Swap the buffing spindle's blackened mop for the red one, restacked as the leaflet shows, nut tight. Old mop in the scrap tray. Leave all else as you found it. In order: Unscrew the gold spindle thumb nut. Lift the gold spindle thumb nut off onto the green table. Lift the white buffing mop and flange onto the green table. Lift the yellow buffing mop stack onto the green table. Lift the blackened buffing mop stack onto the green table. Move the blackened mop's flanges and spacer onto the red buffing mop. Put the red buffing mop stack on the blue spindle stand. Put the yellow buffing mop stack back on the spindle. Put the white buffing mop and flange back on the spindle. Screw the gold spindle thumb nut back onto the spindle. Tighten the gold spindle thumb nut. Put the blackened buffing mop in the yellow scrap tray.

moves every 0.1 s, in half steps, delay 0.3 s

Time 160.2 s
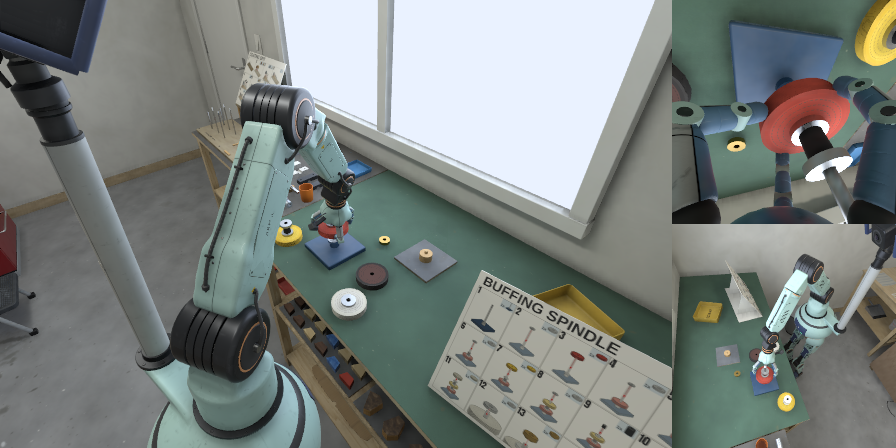C538 R487682476492595530476469592083t500475633i554529647m446529647e472557402

R500514500
R498506499
hold
R500500500
hold
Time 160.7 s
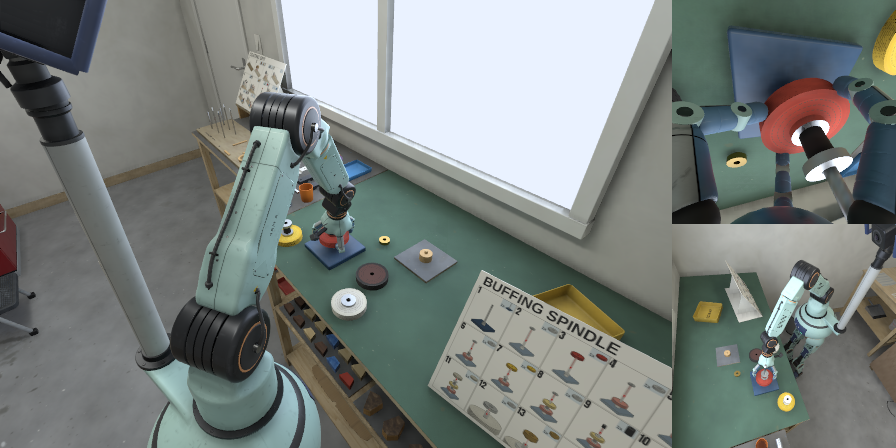C538 R487689476492595530476469592083t500475633i554529647m446529647e474562406

hold
Rt500501500i508504500m492504500
Rt500501500i506504501m494504501
Rt500499500i506504500m494504500
Rt500499500i506504500m494504500
Ri506503500m494503500
Ri506503500m494504500
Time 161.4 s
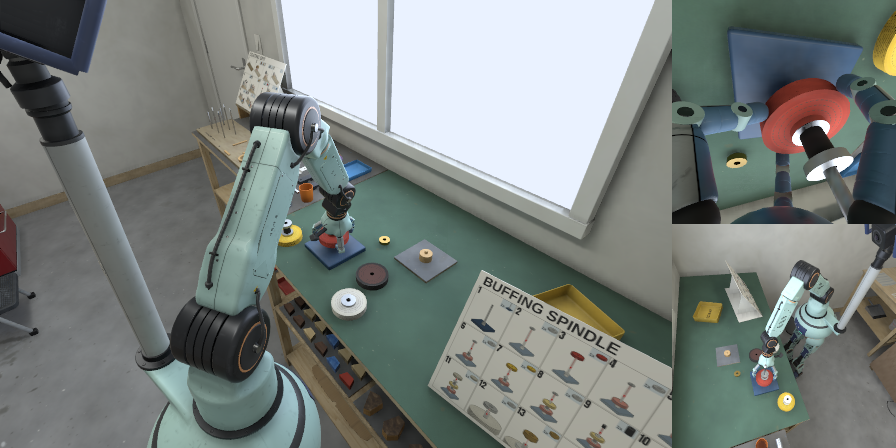C538 R487689476492595530476469592090t500475633i559532648m441532648e474562406

Ri504503499m496503499
hold
hold
R501500496t500476512i488494500m512494500
R502496494t500465513
R502482494t500470509
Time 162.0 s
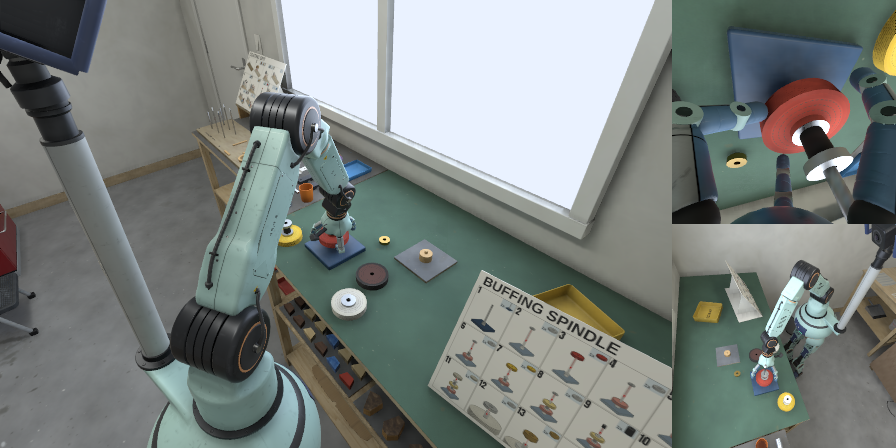C538 R487689476492595530476469592105t500474633i568538647m432538647e474562406

R501466496t500483502m503499499
R499446497
R500432500
R500424500
R500420500
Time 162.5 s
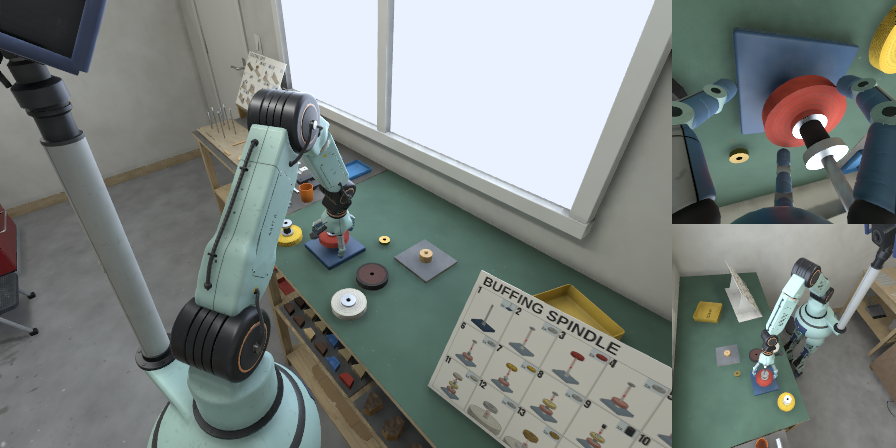C538 R488686475492595530476469592110t500439646i556532647m444532647e473559404

R499418502
R499420502
R502420501
R498428503497500501500
R474452516496502499500
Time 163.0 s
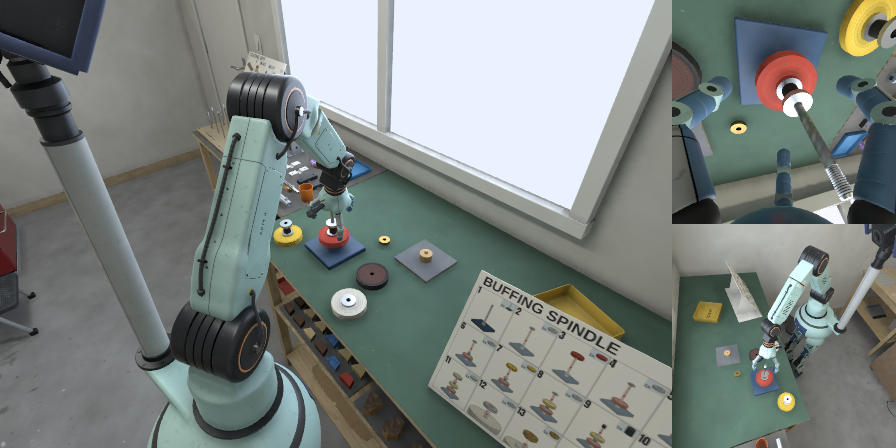C538 R487665475493595531476468592112t500436646i556532647m444532646e469549394

R449480533491504499500
R431506545489506498500
R423524549488508497500
R420536550485508497500
R420542550485508497500
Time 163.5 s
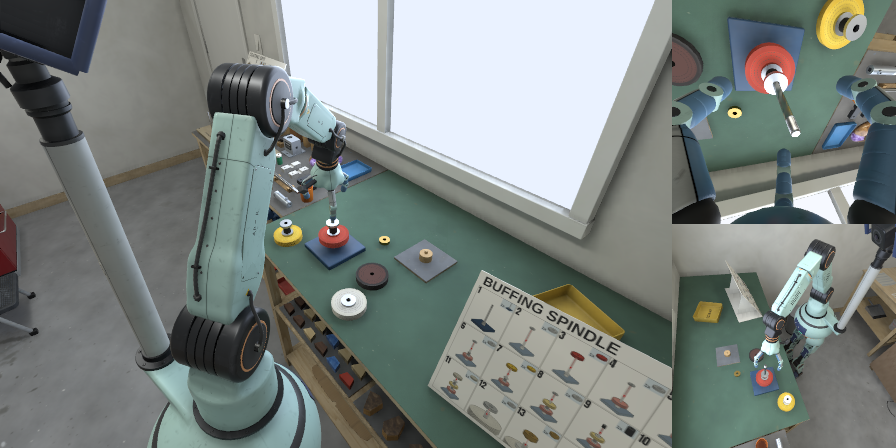C538 R482650478494596527477472593112t500436646i556532647m444532646e464545390

R423548549485508497500
R424552547484508499500
R428560545486510500500
R435566542487510498500
R450566531488506499500
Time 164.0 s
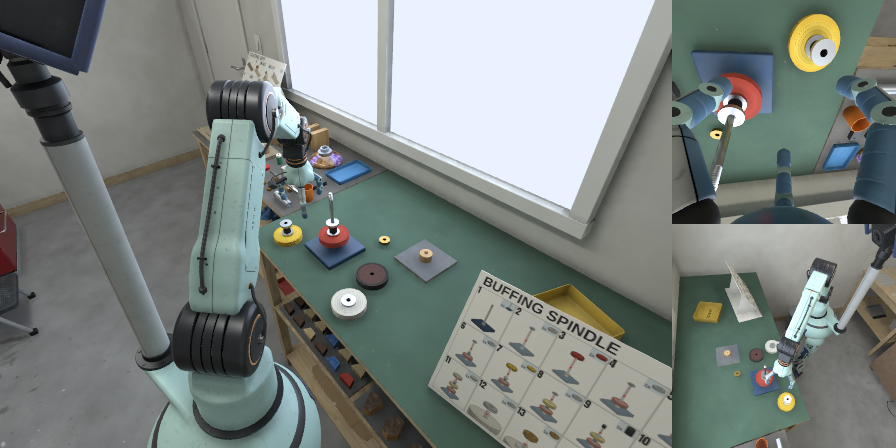C538 R461659491498599514484486598112t500436646i556532647m444532646e456556406

R464562521491504499500
R480546511496504499500
R492530504497502501500
R499516502
hold
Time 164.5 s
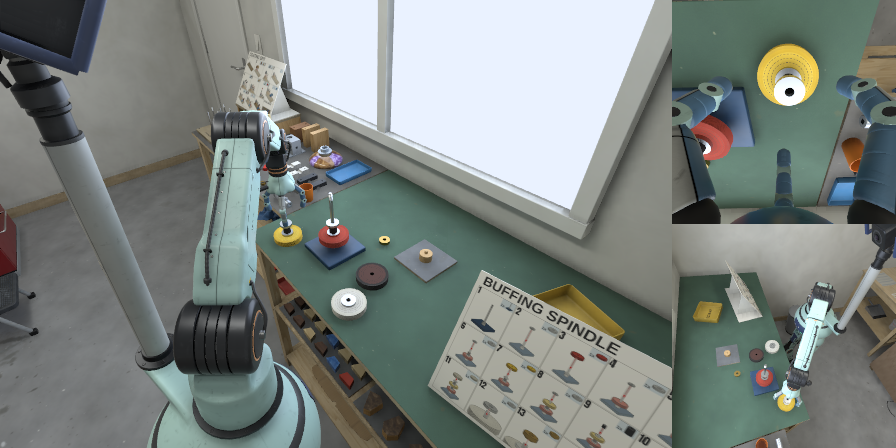C538 R445676500501600501491499600112t500436646i556532647m444532646e448576422

hold
hold
R500508500
R500520500
R498536499
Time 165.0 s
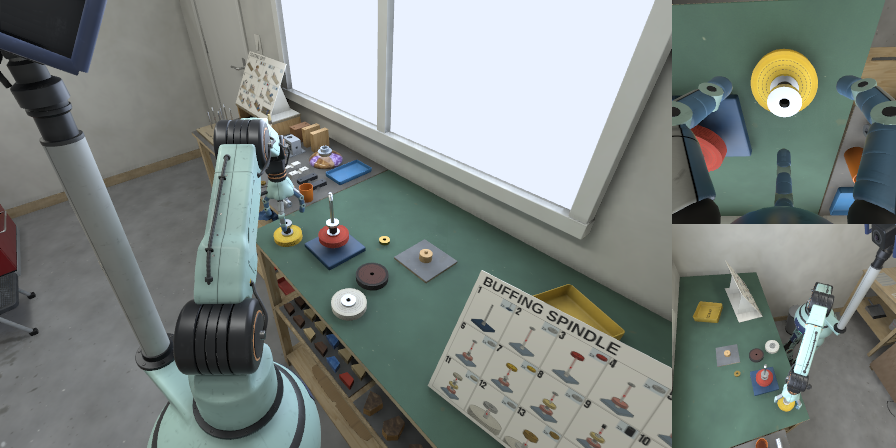C538 R444681501500600500492500600112t500436646i556532647m444532646e448579424

R498550499
R500556500
R502556501
R500544500
R500530500
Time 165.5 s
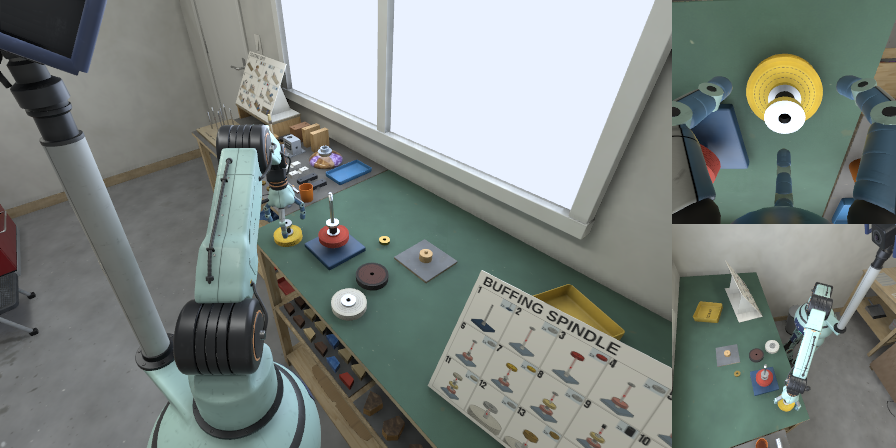C538 R444689501500600500492500600112t500436646i556532647m444532646e447583426

R500518500
R500510500
hold
hold
hold
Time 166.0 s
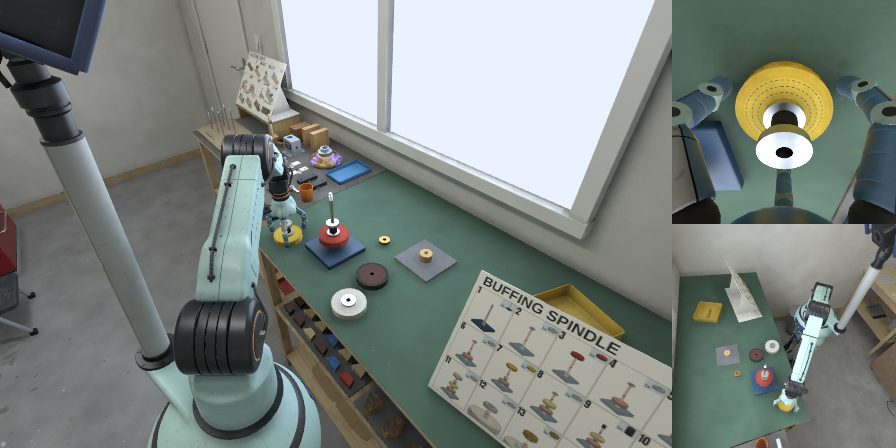C538 R444699501500600500492500600112t500436646i556532647m444532646e447589428

Rt500513500i490495499m511494500
hold
Rt500510500i490494500m510495500
Rt500499501i497498501m503498501
Rt500506500i488493500m512493500
Rt500514499i480488498m520488498
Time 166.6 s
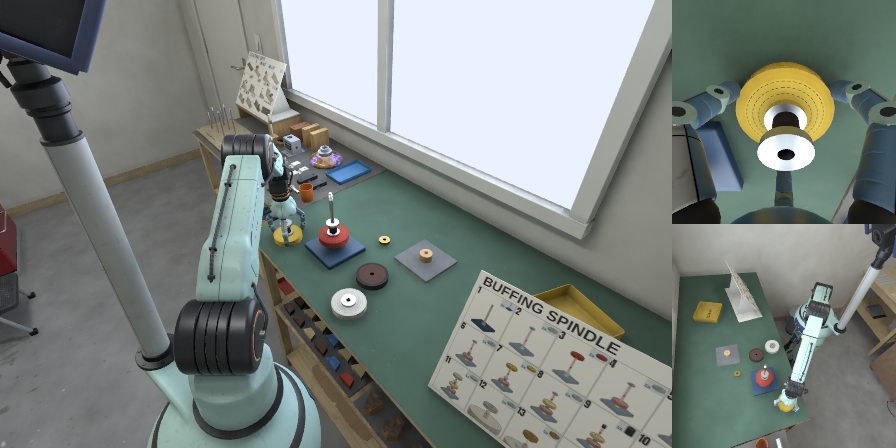C538 R444699501500600500492500600096t500445646i549529646m451528646e447589428

Rt500515499i480488498m521488498
Ri480489498
hold
Rm519489498
hold
R500498500
R500492500
R500482500502500501500
R501468498
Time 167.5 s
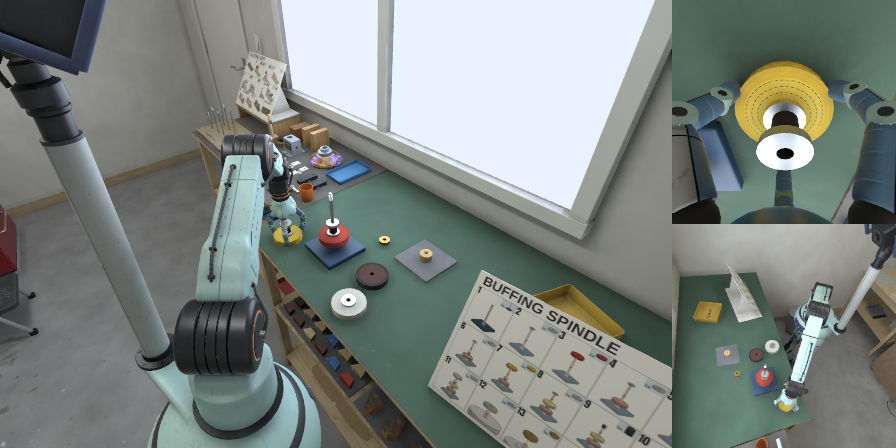C538 R444699501500600500492500600093t500445647i548527647m453527647e447589428

R503450499
R503436499
R507422497
R512412493
R517406492
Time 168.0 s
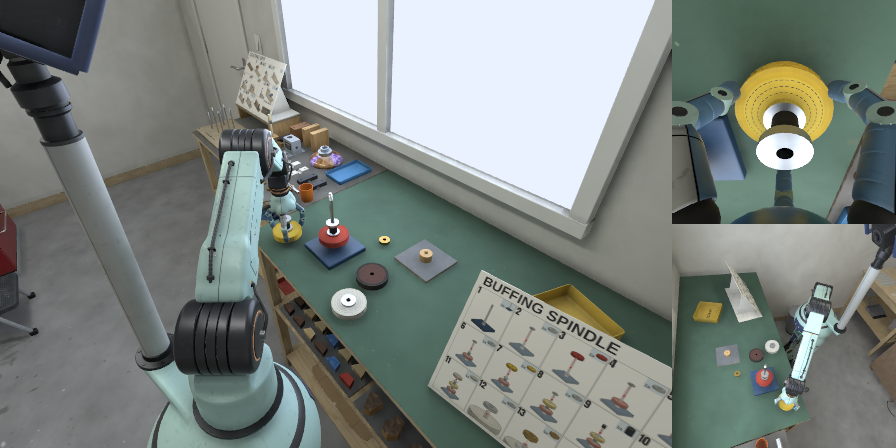C538 R444692501500600501492499600093t500445647i548527647m453527647e448584426

R521406490m519488498
R528408488
R536410483
R544414482
R551418479
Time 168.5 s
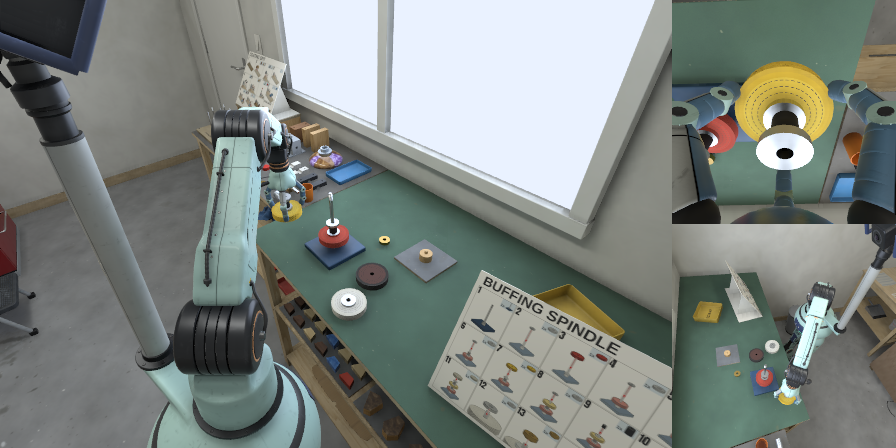C538 R448668499500600501492499600093t500445647i548527647m453527647e450571419

R556424475
R566432470
R570446468
R576456467
R573474468
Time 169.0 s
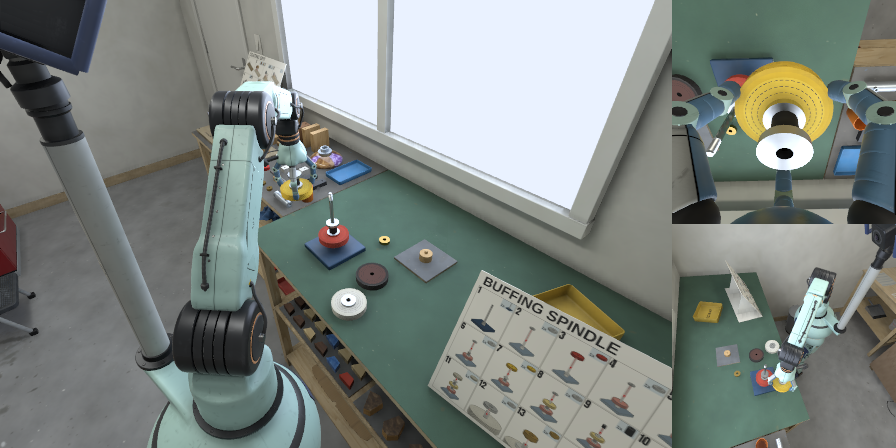C538 R461645494500600501492499600093t500445647i548527647m453526647e455560410

R569490470
R555508477
R535520485
R518522491
R508516496
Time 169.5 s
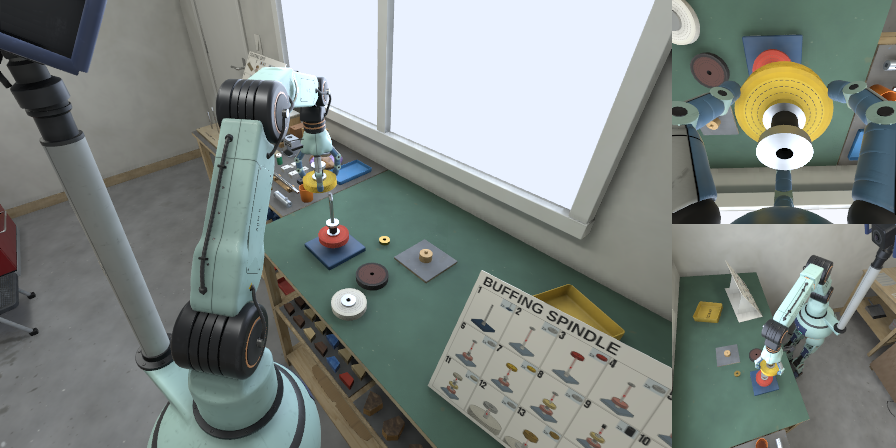C538 R480636485500600501492499600093t500445647i548527647m453526647e463554402

R503508499
hold
hold
hold
R498502499
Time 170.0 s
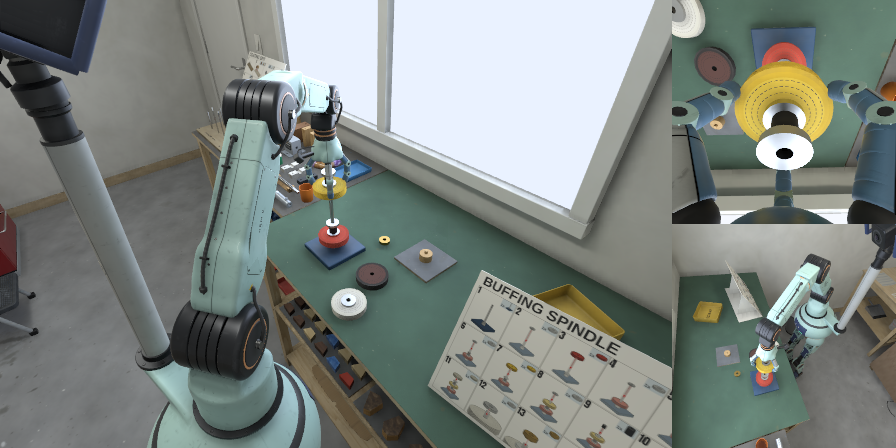C538 R486640483500600500492500600093t500445647i548527647m453526647e465554402

R499504502
R499506502
R499508502i481489498m518487497
R500510500
R500510500
R500510500
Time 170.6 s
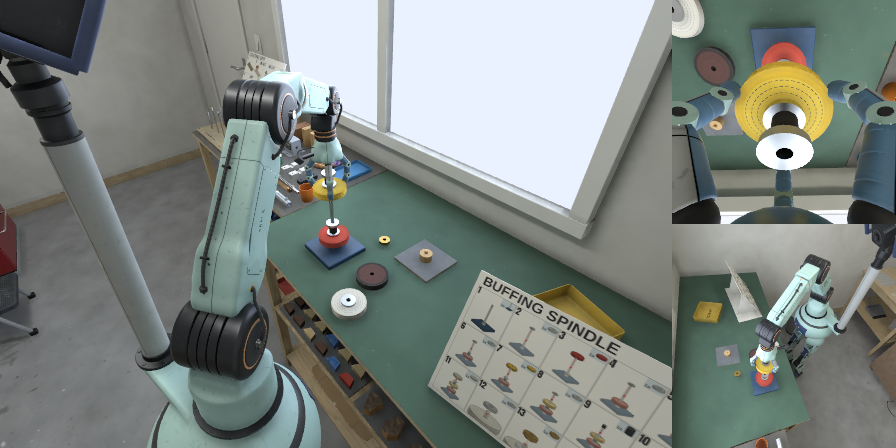C538 R485641483500600500492500600093t500445647i548527647m453526647e465555402

R500508500
hold
R500500500500502500500
hold
hold
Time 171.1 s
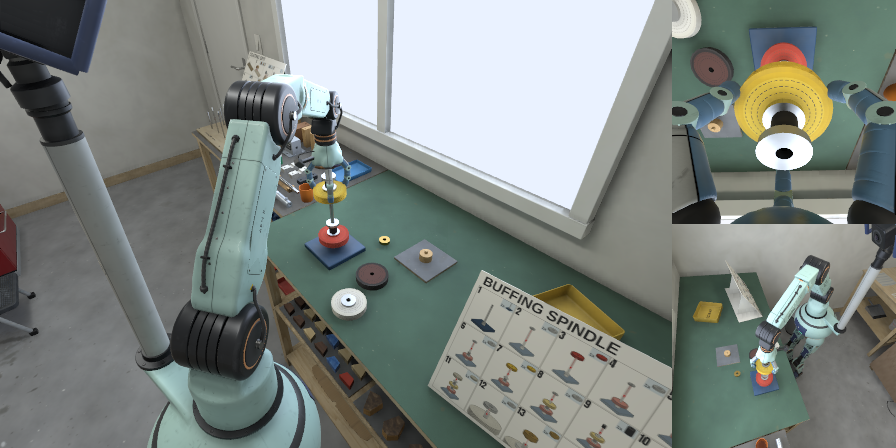C538 R485644483500600500492500600093t500445647i548527647m452526647e465555403

R500500500
R500504500
R500510500
R500514500
R500518500
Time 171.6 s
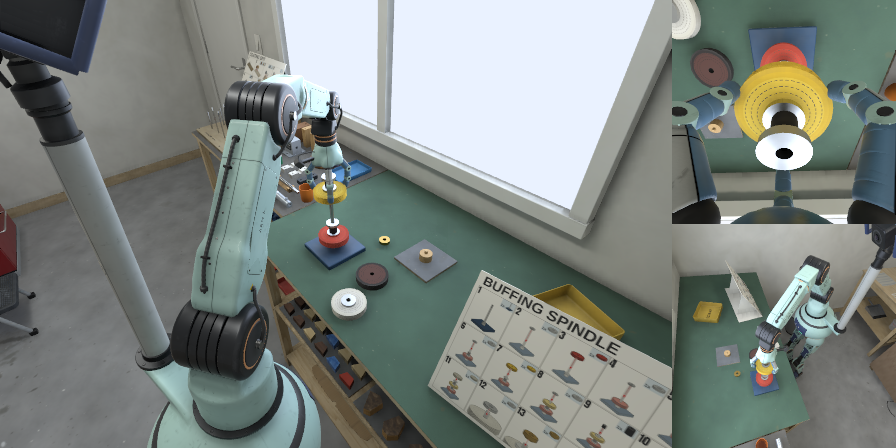C538 R485644483500600500493500600093t500445647i548527647m452526647e465556403

R500520500
R500524500
R500524500
R500524500t500515499i482489498m519489498
R500524500
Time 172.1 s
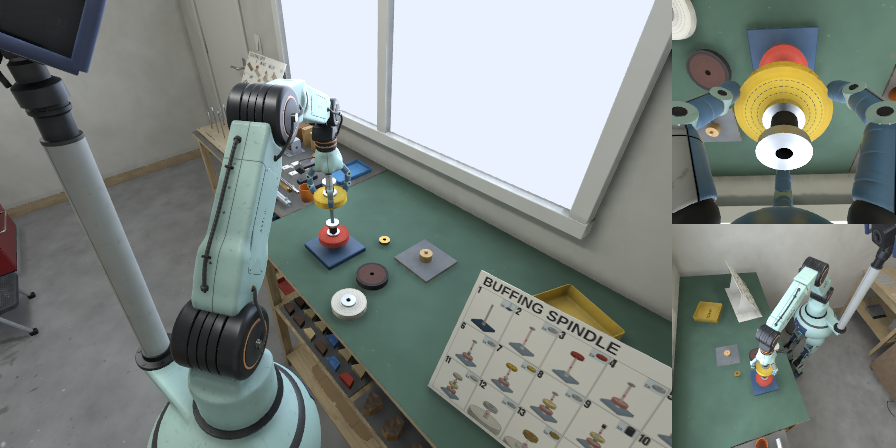C538 R485649483500600500493500600093t500445647i548527647m452526647e466557404

R500524500
R500528500
R500536500
R500542500
R500544500
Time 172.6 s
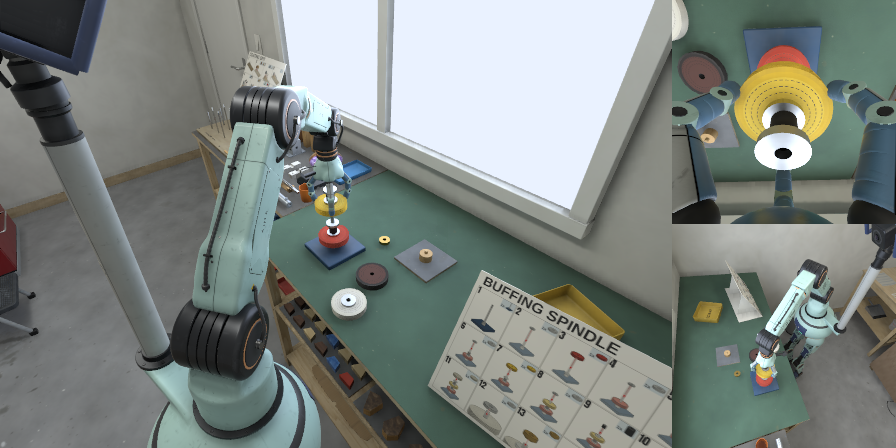C538 R485656483500600500493500600093t500445647i548526647m453526647e466559406

R499544497
R499536497
R500522500
R500512500
R500506500
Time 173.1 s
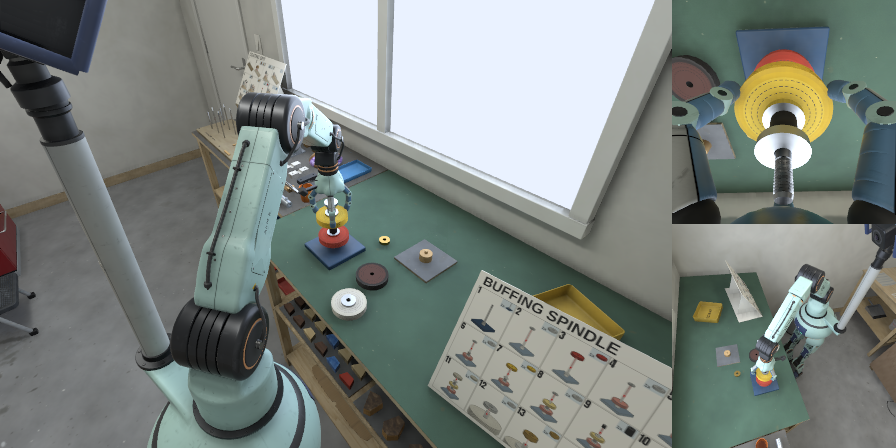C538 R485668483500600500493500600093t500445647i548527647m453526647e467563409

hold
hold
Rt500508500i491494500m509494500
R500500500500504500500t500500499i500500501m500500501
Rt500498500i502501500m498501500
R500500500500504500500t500496500i503502500m497502500
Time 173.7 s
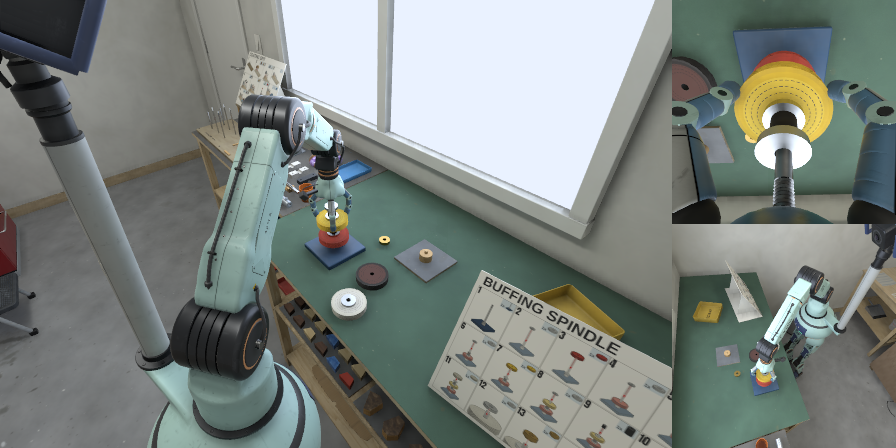C538 R485670483500600500493500600093t500445647i548527647m453526647e467564410

R500498500500506500500t500490500i508505499m492505499
R500496500
R500492500t500495500
R500484500i501502500m498502500
R500470500i500501500
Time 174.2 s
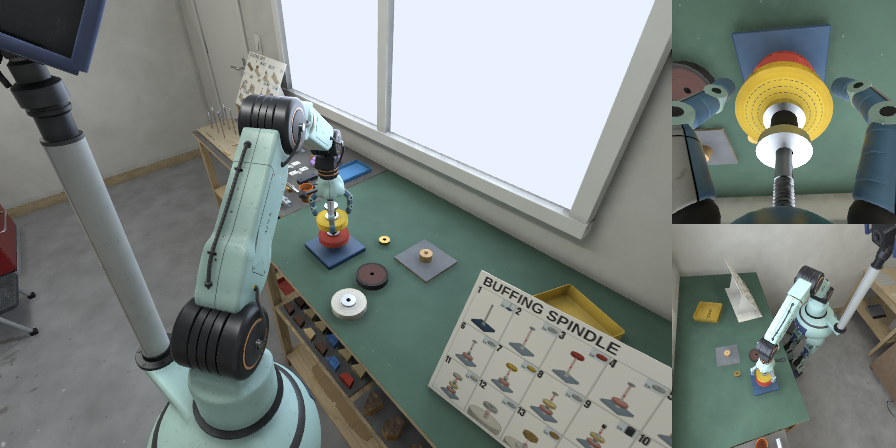C538 R485670483500600500497500600108t500437647i554530647m447530647e467564410

R500458500500498500500
R500448493500494500500
R502444482500490500500
R508458457500480500500
R513480429500472500500
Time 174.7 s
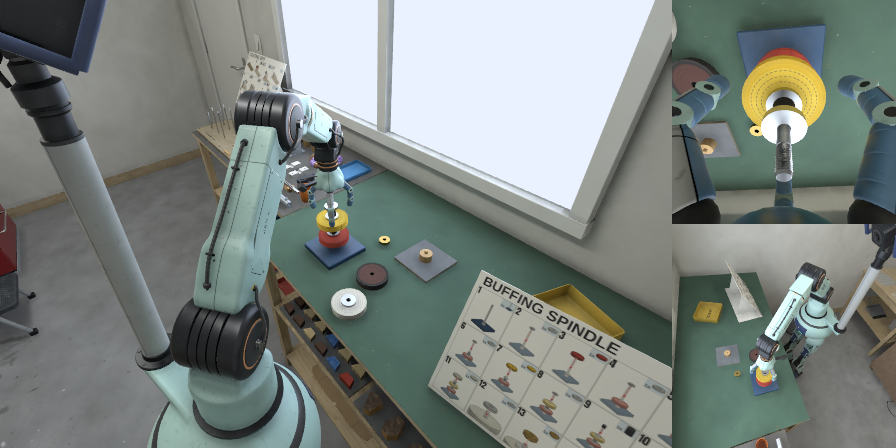C538 R486662483500600500496500600115t500434647i557533646m443533647e467561408

R515498411497464501500
R516512406497458501500
R517524405500456500500
R516530402500454500500
R515536404498452499500
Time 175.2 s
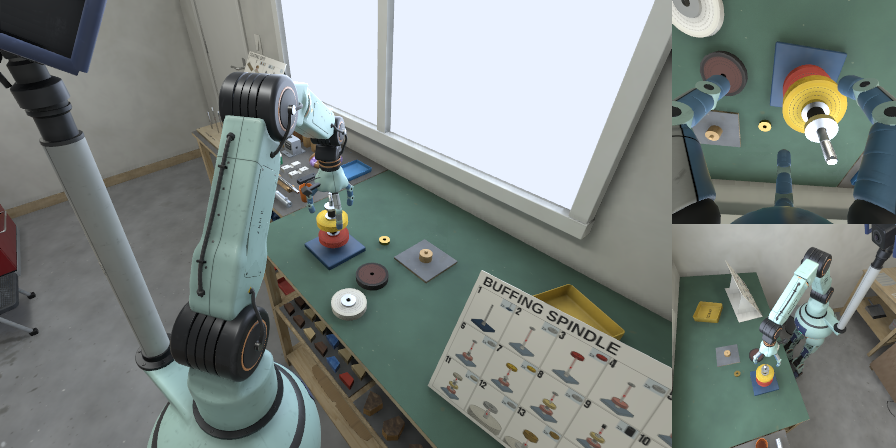C538 R488656466500600500471500596115t500434647i557533646m443533647e466550396

R514542408498452499500
R514550413497452501500
R513558417497452501500
R513566424498454499500
R512570433500458500500
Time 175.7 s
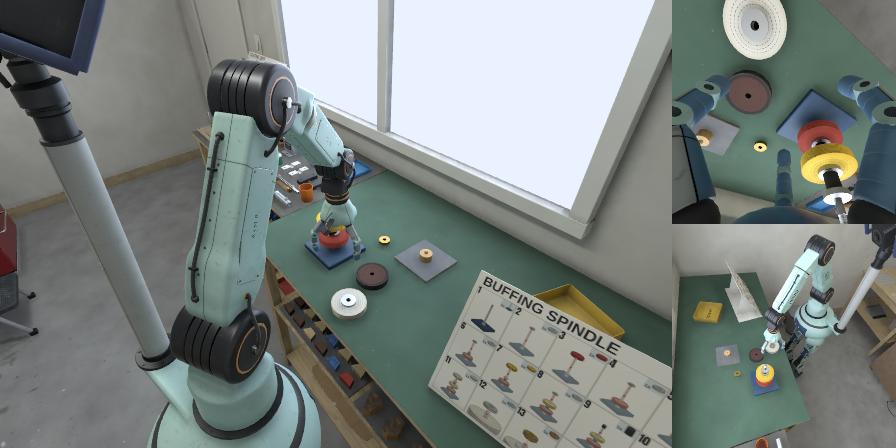C538 R493666441500600501433499574115t500434647i557533646m443533647e468543384

R507572447500464500500
R505568465498470499500
R502552482498480499500
R502534494501488498500
R501514498501494498500
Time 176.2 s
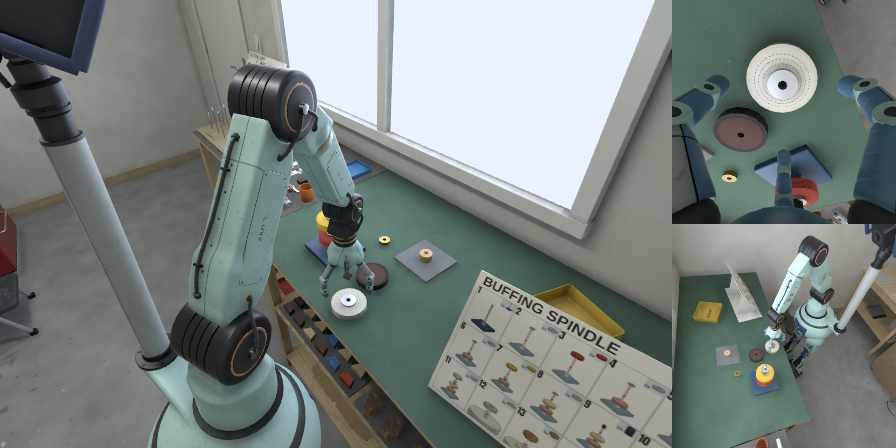C538 R496684423499600500410499543115t500434647i557533646m443533647e474545385

hold
R500500500
hold
R500502500
R500508500
R502516501
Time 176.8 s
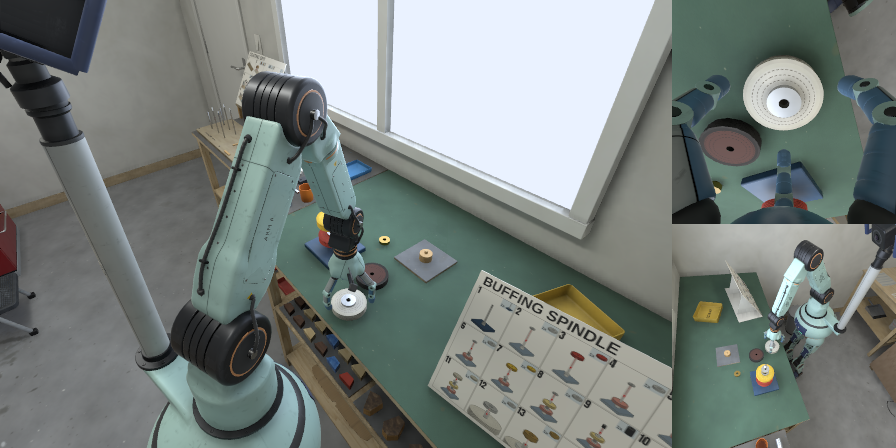C538 R496690421500600500406500535115t500434647i557533646m443533647e477549389

R502528501
R500534500
R500532500
R500526500
R500518500
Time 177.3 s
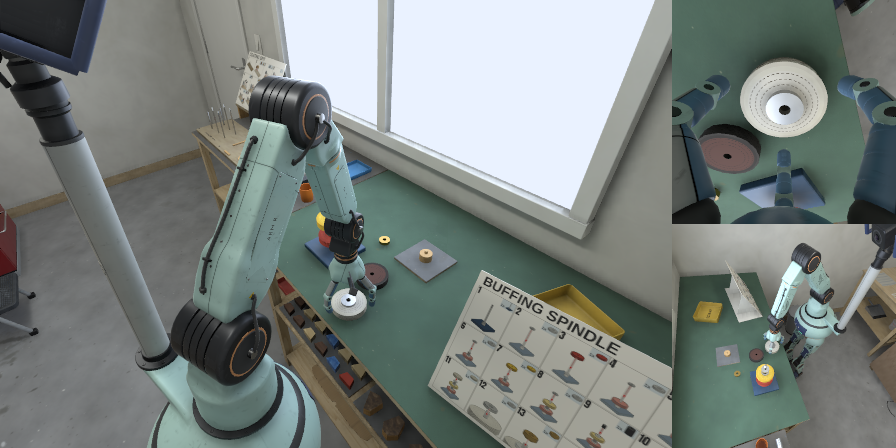C538 R496695421500600500406500535115t500434647i557533646m443533647e479552392

hold
R500502500
hold
hold
hold
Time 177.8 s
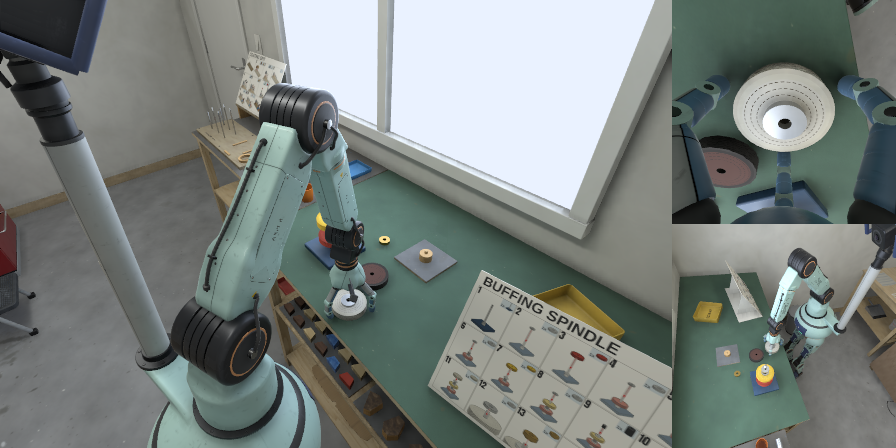C538 R496700422500600500406500535115t500434647i557533646m443533647e481556396

Rt500513500i489494500m510494500
hold
Ri489494500m510494500
Rt500498500i500499500m504498500
Rt500496500i495496500m505497500
Rt500504500i486492499m513493499
Rt500513500i477487497m521488497
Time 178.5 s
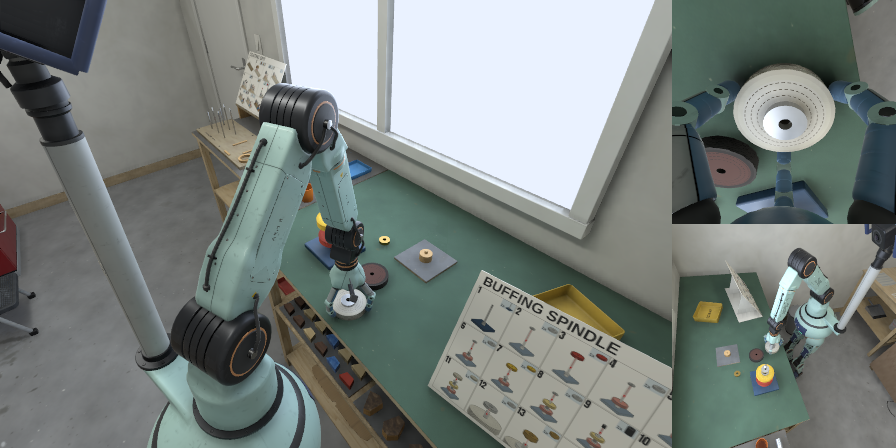C538 R496700422500600500406500535096t500444647i548528646m451528647e481556396

Rt500515500i478488497m522488497
hold
Rm521490497
hold
hold
R500494500
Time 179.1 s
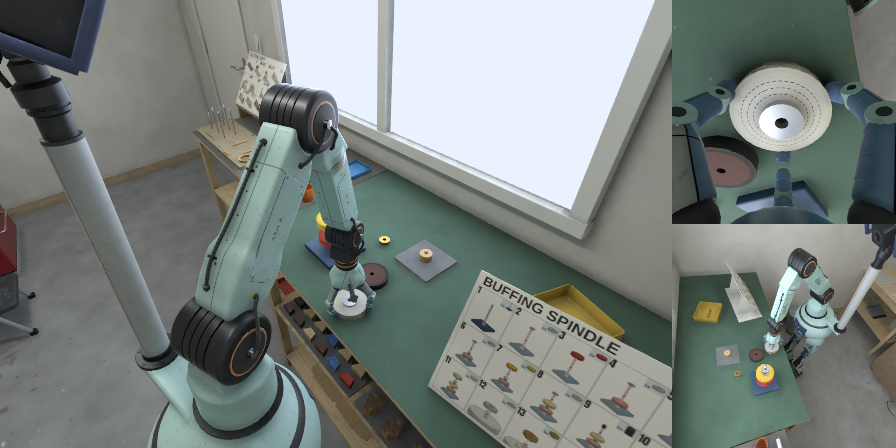C538 R496700422500600500406500535092t500442647i546525646m454525646e481556396

R500486500
R499472502500502500500
R499458504499506502500
R497440515500510500500
R496428524500514500500
R494418537500518500500
R492412550500520500500
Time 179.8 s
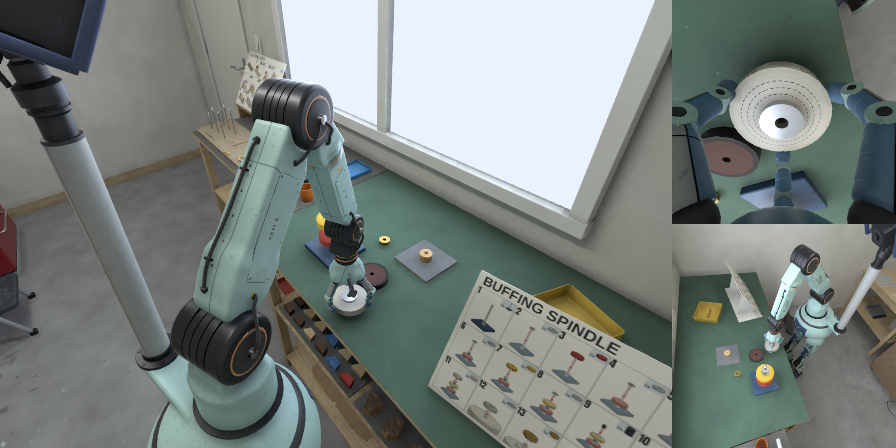C538 R496694422500600500407500537092t500442647i546525646m454525646e479552392

R491410559499522502500
R490414564499524502500
R490420568500524500500
R489422573500524500500
R487424576502524501500
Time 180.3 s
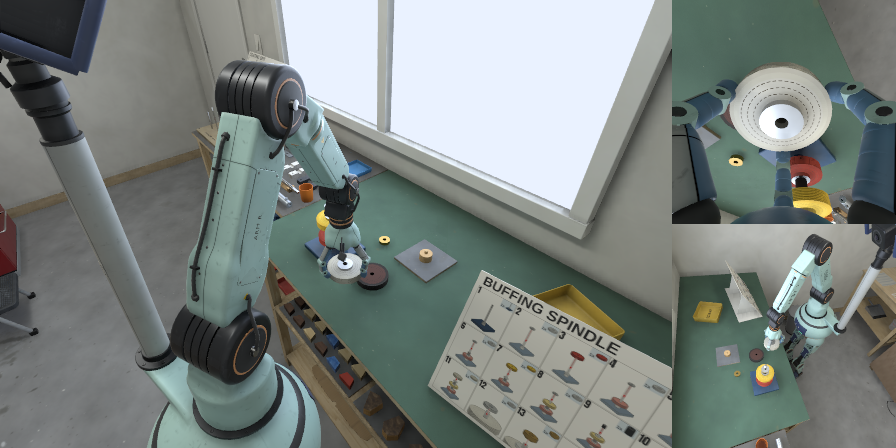C538 R494672433500600500415500553092t500443647i546525646m454525646e470543383

R487428579502526501500
R488434581500526500500
R487438583500524500500
R486444585500522500500
R486454585502520501500
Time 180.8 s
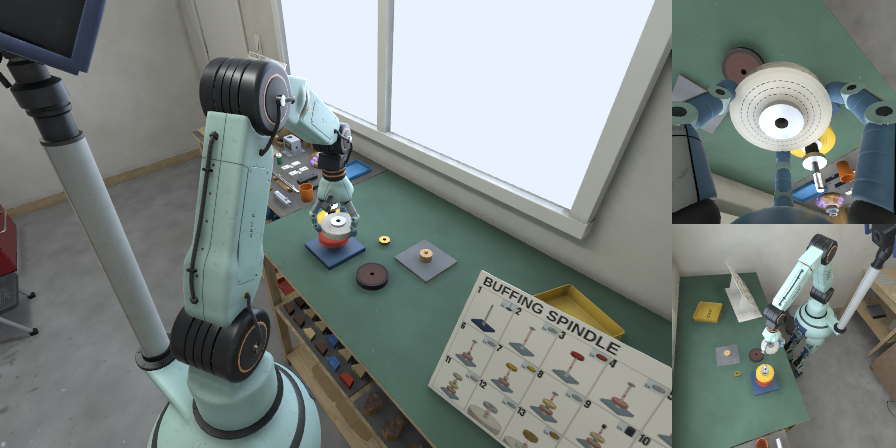C538 R491650453500600500430500571092t500443647i546525646m454525646e465542384

R488472581502516501500t500514499i480488497m521490497
R489490573502514501500
R492512550500510500500
R495526528500506500500
R498524511502504501500
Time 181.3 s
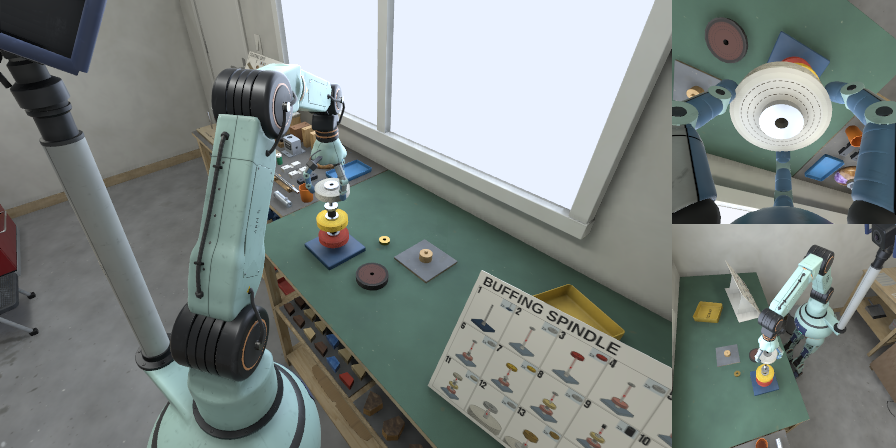C538 R487637475500600500445500584092t500443647i546525646m454525646e465549396

R499516502
R500508500
hold
hold
hold
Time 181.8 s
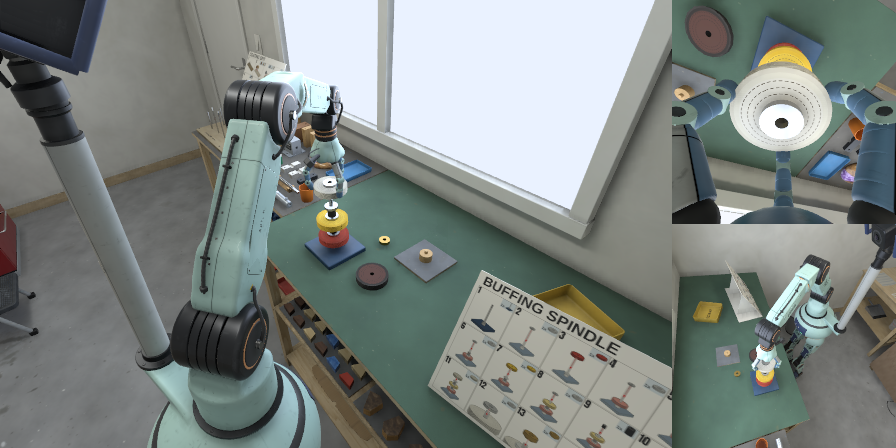C538 R486641483499600500451500587092t500443647i546525646m454525647e465555402

hold
R500502500501502498500
R499504502
R498504503500500500500
R498506503
R498508503
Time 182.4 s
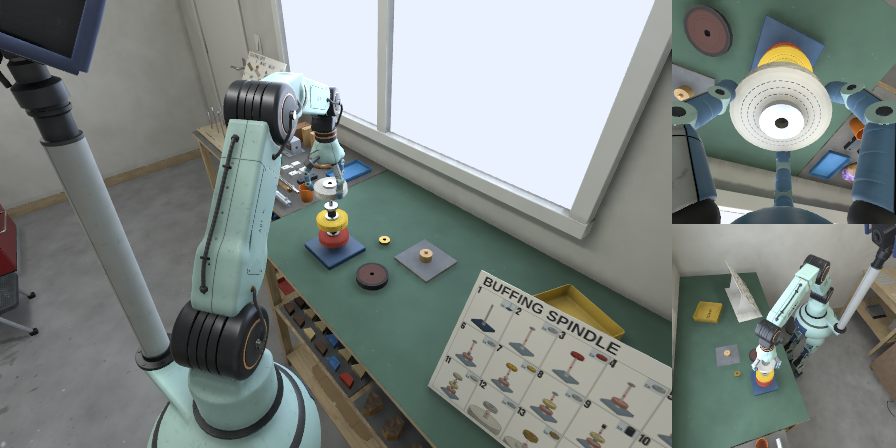C538 R486642483500600500451500587092t500443647i546525646m454525647e465555402

R497508501
R498508499
R501508498
R500508500
R500504500
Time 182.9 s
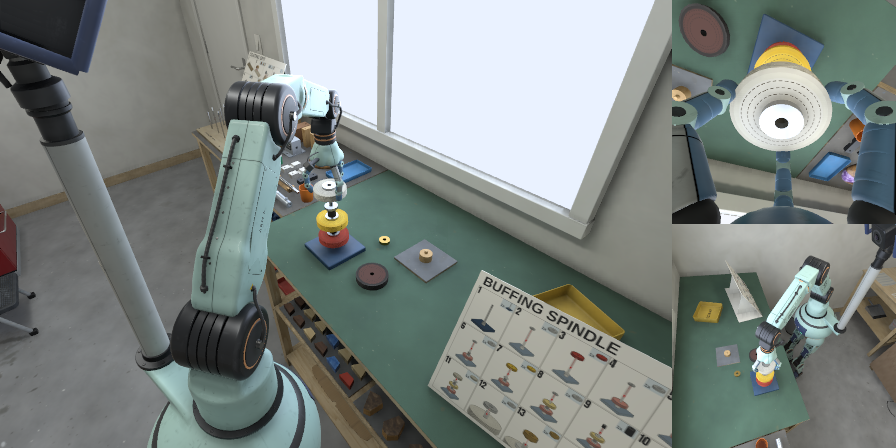C538 R485644484500600500451500587092t500443647i546525646m454525647e465556403

R500502500i480487497
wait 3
R500500500
R500504500
R500508500
R500512500
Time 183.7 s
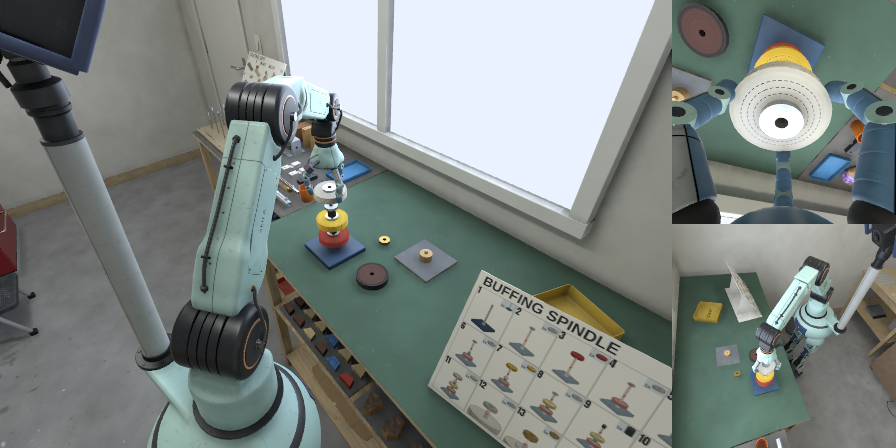C538 R485645484500600500451500587092t500442647i546525646m454525647e465556403

R500518500
R500524500
R500526500
R500526500
R498520499
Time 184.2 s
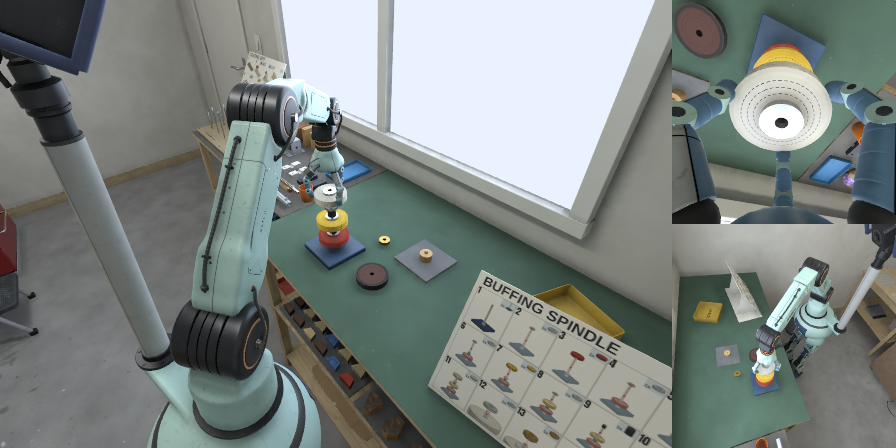C538 R485649484500600500451500587092t500442647i546525646m454525647e465557404

R500514500
R500508500
R500506500
hold
hold
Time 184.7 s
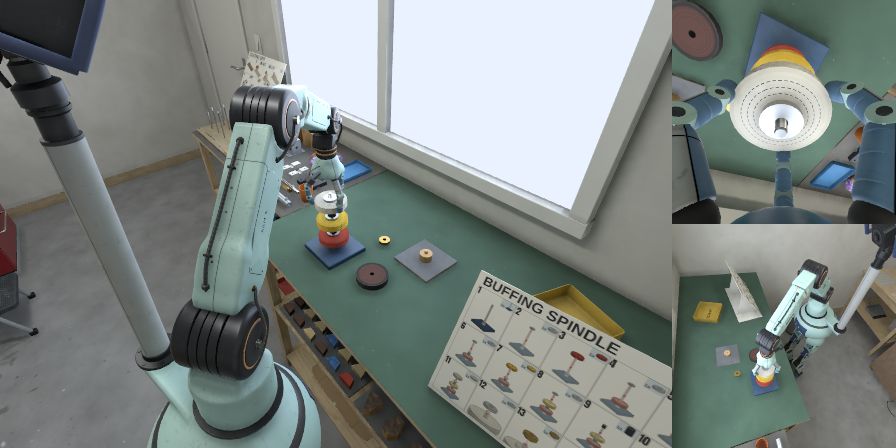C538 R485655484500600500451500587092t500442647i546525646m454525647e466559406

hold
R500500500500502500500t500507500i490494499m510495499
R500498500500504500500t500501500i500500501m500500501
R500498500500504500500t500498500i502501500m498501500
R500498500500504500500t500496500i503502500m497502500
R500498500500504500500t500490500i510506500m490506500
